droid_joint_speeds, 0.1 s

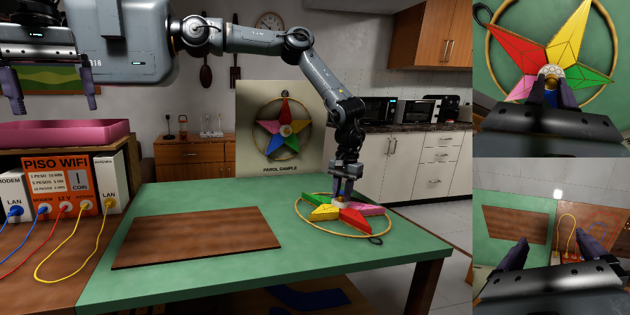R joints 120 4 -114 96 -62 26 -22, 458 36 378, 2 6 -100, 42 -91 -4, 94. L joints 14 90 -69 70 -37 16 -155, 203 731 64, 0 0 -100, -80 -60 0, 27. Torso joints 720. Base. Camera 885 326 396, -96 6 -27, 6 100 0

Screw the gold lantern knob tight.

[0.00, 0.00, 0.00, 0.00, 0.00, 0.00, 0.00, 0.00, 0.00, 0.00, 0.00, 0.00, 0.00, 0.00, 0.00, 0.58, 0.000, 0.000, 0.000, 0.00]
